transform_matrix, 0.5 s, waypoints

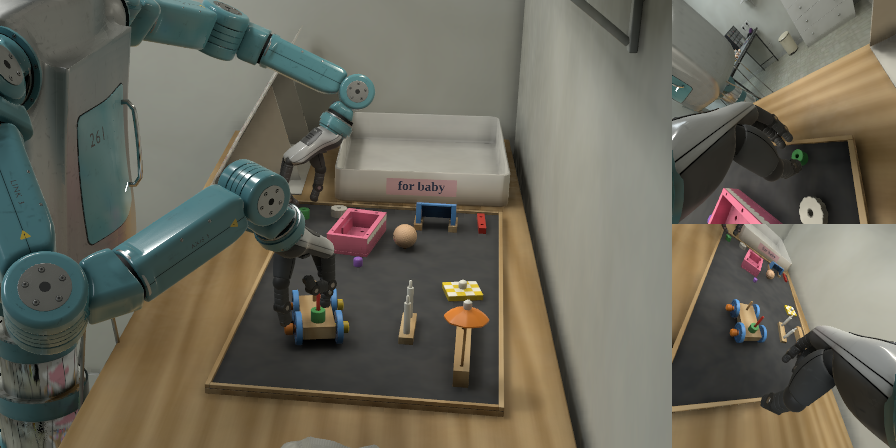R 448 -146 132, 0 0 -100, 58 81 0, 39, tips 15 9 124, 15 84 126, 6 44 74. L 343 491 53, 0 0 -100, 82 58 0, 29, tips 15 -25 124, 24 -69 125, 6 -69 126. Base. Camera 659 -1489 791, -12 92 -37, 99 13 1
right matrix: -0.814 0.580 0.004 0.448 0.580 0.814 -0.001 -0.146 -0.004 0.002 -1.000 0.132; gripper: 0.039; thumb: 0.015 0.009 0.124; index: 0.015 0.084 0.126; middle: 0.006 0.044 0.074
left matrix: -0.578 0.816 0.004 0.343 0.816 0.578 -0.001 0.491 -0.003 0.003 -1.000 0.053; gripper: 0.029; thumb: 0.015 -0.025 0.124; index: 0.024 -0.069 0.125; middle: 0.006 -0.069 0.126
base: 0.000 0.000 0.000

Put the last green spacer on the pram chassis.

right matrix: -0.814 0.580 0.004 0.448 0.580 0.814 -0.001 -0.146 -0.003 0.002 -1.000 0.132; gripper: 0.040; thumb: 0.015 0.009 0.125; middle: 0.006 0.044 0.075
left matrix: -0.578 0.816 0.005 0.345 0.816 0.578 0.002 0.492 -0.002 0.005 -1.000 0.027; thumb: 0.015 -0.025 0.125
